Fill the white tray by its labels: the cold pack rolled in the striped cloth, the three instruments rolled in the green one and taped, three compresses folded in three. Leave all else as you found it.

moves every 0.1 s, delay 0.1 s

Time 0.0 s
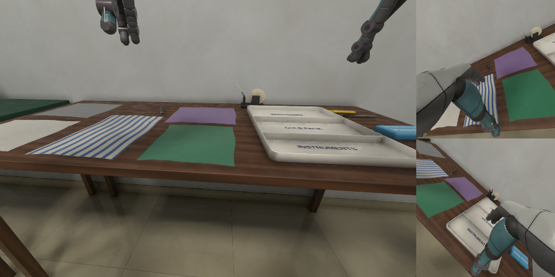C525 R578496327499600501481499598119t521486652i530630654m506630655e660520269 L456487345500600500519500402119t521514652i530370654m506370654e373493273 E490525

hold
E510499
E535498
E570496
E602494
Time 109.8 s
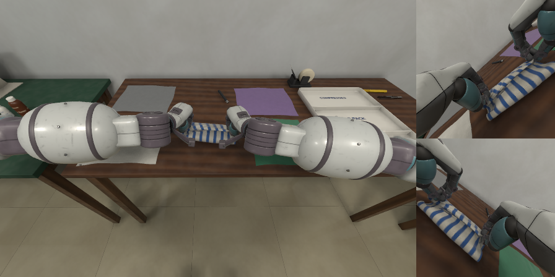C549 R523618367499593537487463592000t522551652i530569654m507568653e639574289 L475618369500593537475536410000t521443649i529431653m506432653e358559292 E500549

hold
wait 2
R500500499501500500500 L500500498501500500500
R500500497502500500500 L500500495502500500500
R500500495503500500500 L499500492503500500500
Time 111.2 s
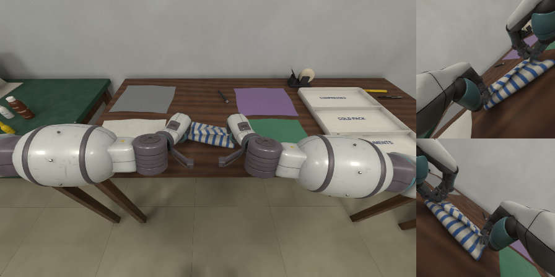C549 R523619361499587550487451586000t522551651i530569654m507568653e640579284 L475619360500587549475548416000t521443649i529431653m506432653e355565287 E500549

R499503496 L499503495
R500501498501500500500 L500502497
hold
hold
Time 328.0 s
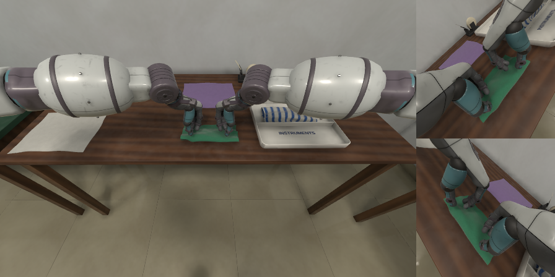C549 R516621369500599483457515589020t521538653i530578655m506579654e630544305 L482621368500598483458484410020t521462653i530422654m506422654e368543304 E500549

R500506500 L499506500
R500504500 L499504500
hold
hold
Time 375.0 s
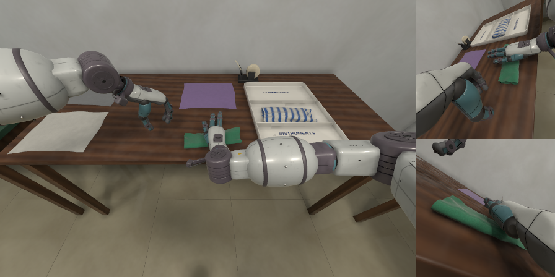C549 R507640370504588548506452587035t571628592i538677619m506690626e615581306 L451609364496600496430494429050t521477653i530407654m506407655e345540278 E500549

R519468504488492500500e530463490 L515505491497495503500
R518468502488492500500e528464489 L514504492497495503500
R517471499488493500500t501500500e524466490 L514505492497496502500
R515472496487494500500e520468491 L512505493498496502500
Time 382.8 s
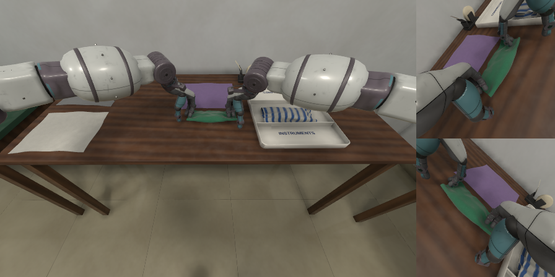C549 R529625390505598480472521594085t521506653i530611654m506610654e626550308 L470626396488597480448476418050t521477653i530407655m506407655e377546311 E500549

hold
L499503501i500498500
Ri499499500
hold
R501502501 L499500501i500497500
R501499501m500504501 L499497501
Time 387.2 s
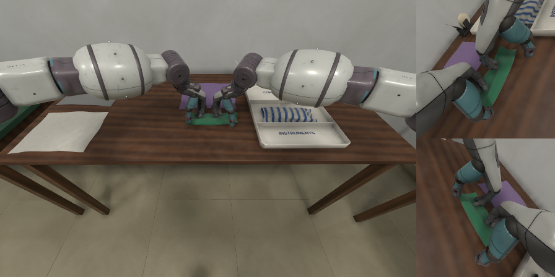C549 R517622388511598483446520582084t521506653i529610654m506611654e619549313 L482623390487597480448477418050t521477653i530407655m506407655e382544315 E500549

R500501489 L500501488
R500501488m500499500 L500501488
R500501488 L500501489e495496497
R500501489 L500501490
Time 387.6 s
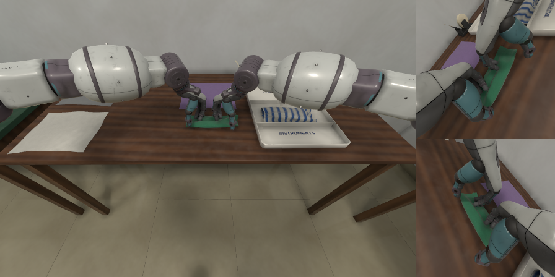C549 R517622383511598483446521582084t521506653i530609654m506611654e622549311 L482623385487597480448477418050t521477653i530407655m506407655e380544313 E500549

R500501491 L500501490
R500501493i500501500 L500501492
R500501495 L500501495i499499500
R500501497
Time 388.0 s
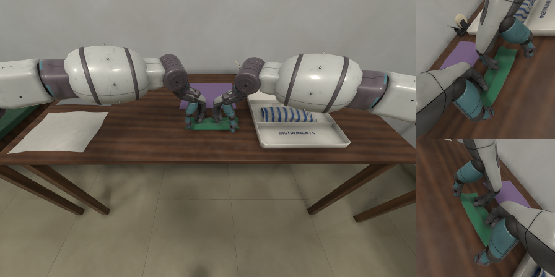C549 R517622380511598483446521582084t521506653i530609654m506611654e623550310 L482623382487597480448477418050t521477653i530407655m506407655e378543312 E500549

L500501499
hold
Ri499502500
Li501500500
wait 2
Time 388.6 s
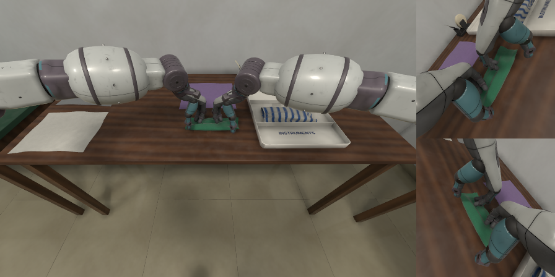C549 R517622379511598483446521582084t521506653i529610654m506611654e624550310 L482623381487597480448476418050t521477653i529406655m506407655e378543312 E500549

hold
Ri500501500 Li500501500
Rm501498500
Ri501502500
hold
Rm500498500
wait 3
R500500499 L500501499i501500500
R500500497 L500500497
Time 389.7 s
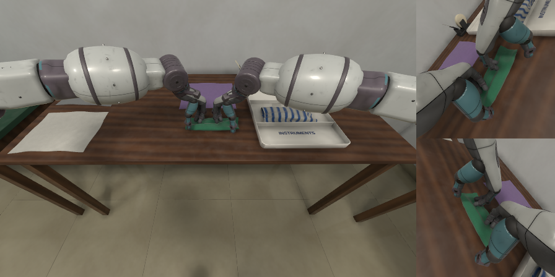C549 R517622379511598483446521582084t521506653i530610655m506611654e624550310 L482623381487597480448476418050t521477653i530407655m506407655e378543312 E500549

R500499495 L499498495
R500498494m500498500e502496499 L499497494
R500498492m500498500e503495498 L500497493
R500498491i500499500m500499500 L501497492i499500500
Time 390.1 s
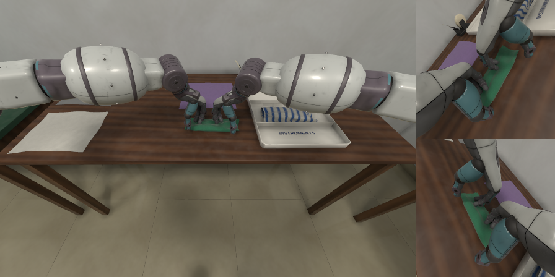C549 R517622377511598482446521582084t521506653i530612655m506609654e624549309 L482622379487597480448476418050t521477653i531407655m506407655e377543311 E500549

R500499491m500501500 L500498491
R501500492 L500500491
R500500491 L500500491
R500500490m500501500 L500500491
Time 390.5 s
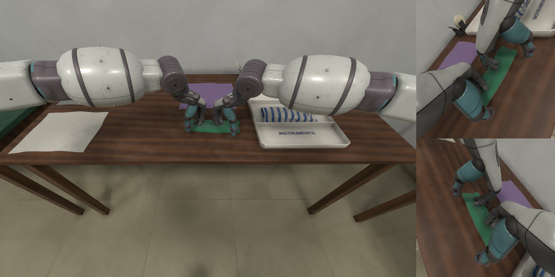C549 R517622374511598482446521582084t521506653i530611654m506609654e626549308 L482622375487597480448476418050t521477653i530407655m506407655e376543310 E500549

R500500491 L500500491
R500501491i499499500 L500500491
R500501491i499498500 L500500491
R500501491 L500501491
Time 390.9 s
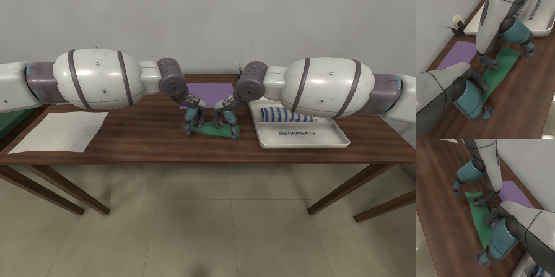C549 R517622370511598483446521582084t521506653i530611654m506610654e627549307 L482622372487597480448476418050t521477653i530407655m506407655e374543309 E500549

R500500491 L500501491e497497498
R500501492 L500501492
R500501494i501499500 L500500494
R500501495 L500500496
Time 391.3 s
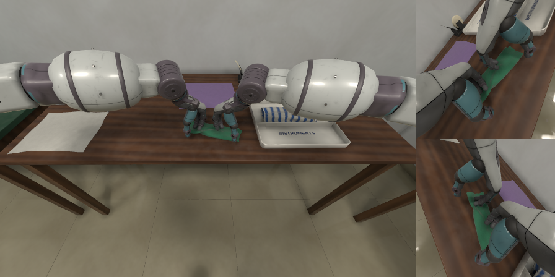C549 R517622367511598483446521582084t521506653i529610654m506610654e629549306 L482622368487597480448476418050t521477653i530407655m506407655e373542308 E500549

L500500498
hold
Ri500500501
hold
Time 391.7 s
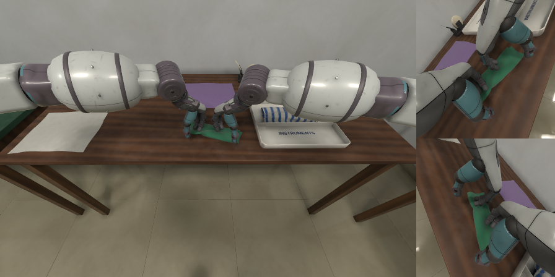C549 R517622366511598482446521582083t521506653i530609654m506610654e629549305 L482622367487597480448476418050t521477653i530407655m506407655e372542308 E500549

hold
hold
R500500500
R500498500i500501499 L500498500
R500496500 L500495500
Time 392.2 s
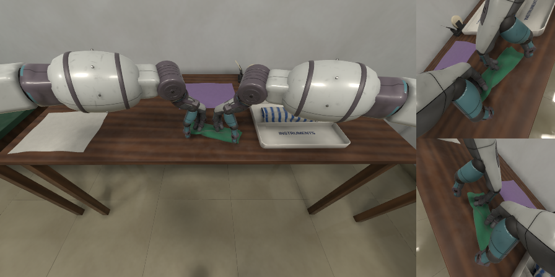C549 R517621366511598482446521582084t521506653i530610655m506610654e629549305 L482622367487597480448476418050t521477653i530407655m506407655e372542308 E500549

R500492500e500492501 L500491500
R500489500 L500489500
R501487501 L499488501
R503487502 L497488502
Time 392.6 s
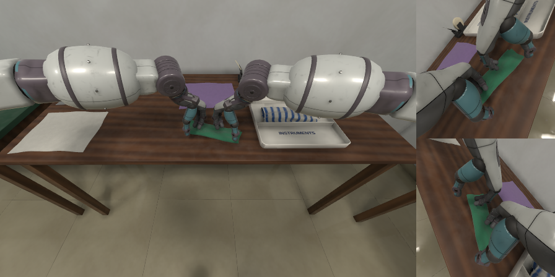C549 R517618365511598482446521582084t521506653i530610654m506610654e629547305 L482618367487597480448476418050t521477653i530407655m506407655e372541308 E500549

R506488503 L495488503
R507489504 L493488504
R508490505 L491489505
R509491506 L490491505e495492496
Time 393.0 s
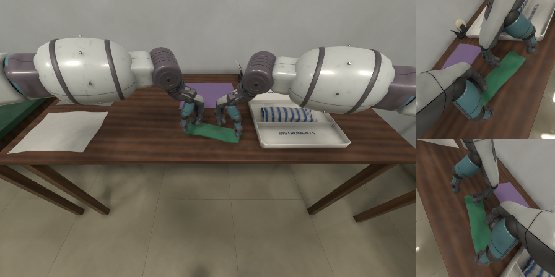C549 R519613367511598482446521582084t521506653i530610654m506610654e630545304 L480613369487597480448476418050t521477653i530407655m506407655e371539307 E500549

R508493505 L492494504
R506495503 L494496503
R504498502 L497498502
hold
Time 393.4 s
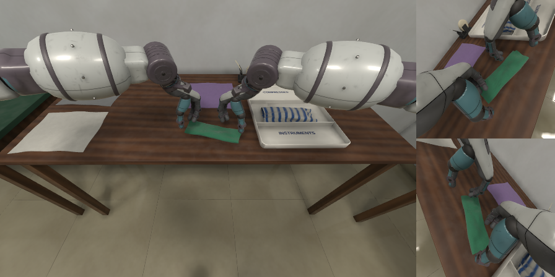C549 R523610368511598482446521582084t521506653i530610654m506610654e632544303 L477611370487597480448476418050t521477653i530407655m506407655e369537305 E500549

hold
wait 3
L500499500
hold
hold
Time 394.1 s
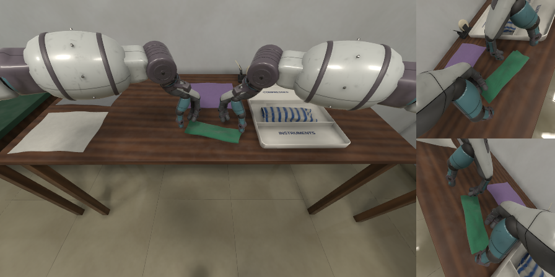C549 R523610369511598482446521582084t521506653i530610654m506610654e632543303 L477611370487597480448476418050t521477653i530407655m506407655e369537305 E500549

hold
R502498499t500501500i500499500m500499500 L502497504501501499500
R504495499501499500500i500497500m500498500 L503494509503503498500
R507492499501497501500t500502500m500499500 L505489515505506496500t500499500i500501500
R510490498501496501500t500509500i500494500m500497500 L506487519506508494500m500501500
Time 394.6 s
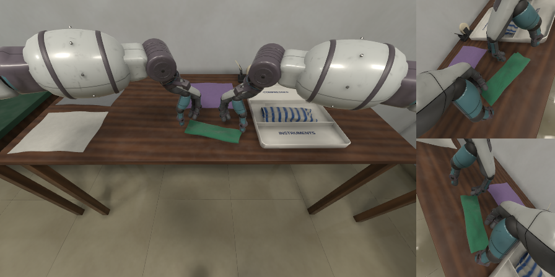C549 R524609368511598483445520581082t521506653i530609654m506609654e633543302 L478609373488598483445479419050t521477653i530407655m506407655e369537305 E500549

R512488497501496501500t500503500i500497500 L508485523507509493500t500497500i500502500
R512487496501497501500t500504500i500495500m500495500 L509484525507509492500t500499500i500501500m500501500e500502500
R512488496501497501500t500503500m500495500 L510484525508509492500t500498500i500502500m500501500e503502502
R512489496501496501500t500504500i500495500m500495500 L511485525508510492500t500494499i500504499m500503499e501504501
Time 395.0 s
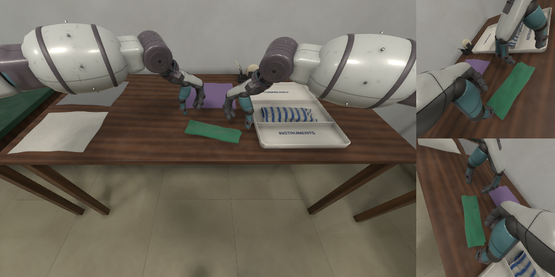C549 R528605367511598485441518579074t521511653i530605654m506606655e637542298 L481604382495600492435491425047t521476653i530409655m506408655e369538305 E500549

R511490495501495501500t500504500i500496500m500495500 L511487524508510492500t500499500i500501500m500501500
R512491494501496501500t500504500i500495500m500495500e512495487 L511488524508509492500t500497500i500502500m500502500
R511491494502496502500t500504500i500496500m500495500 L512487524508509492500t500502501i500499501m500500501
R511492494502496501500t500504500i500495500m500495500 L512490522508510492500
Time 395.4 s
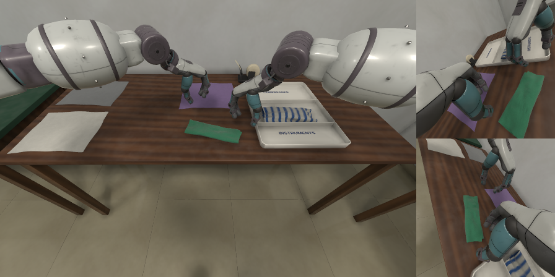C549 R533600365510599488436515575062t522517653i530598654m506599655e642540293 L487597393507600504424508435042t522473653i530411654m506410654e371540306 E500549

R510495493501496501500t500504500 L513491522508510492500
R510495494500496501500t500502500i500499500m500499500 L513492522508509492500
R510496493500496501500t500509499i500494499m500497499 L514493522508509492500
R510496492500497501500t500501500i500498500m500497500 L515493521508510492500e512516507
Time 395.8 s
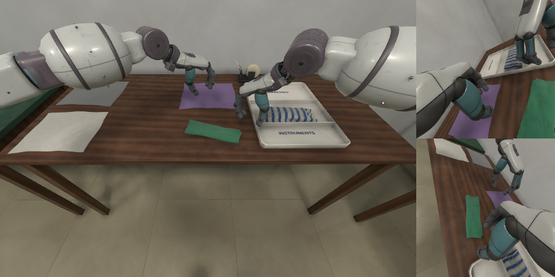C549 R537598363509599490431513571054t522520653i530595654m506595655e646540288 L492593403519597513418523448044t521474654i530410655m506410655e374546309 E500549

R510496491500497501500i500501500m499500500 L516493520508510492500
R510495490500496501500t500504500i500498500m500498500 L517493520509509492500t500499500i500501500m500501500
R510496489500496501500t500501500i500500501m500499500 L516495520508509493500
R509497489501496500500t500504500i500496500m500495500 L517494520508510493500
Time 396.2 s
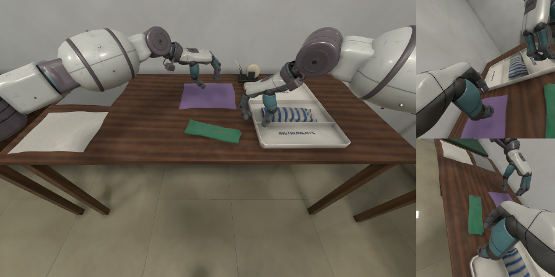C549 R541596359508599491428512568050t521523653i530593654m506594654e650540283 L498590411530593520415536462044t521474654i530410655m506410655e380554312 E500549

R509497489501496500500i500499500m500499500 L518494520508510492500
R509496488500496501500t500507499i500496499m500498500 L519496520508510492500
R509497487500496501500t499500500i500499500m500499500 L520496519508510492500
R509498486500496501500t500502500i500496500m500495500 L521496519509509493500e533519511
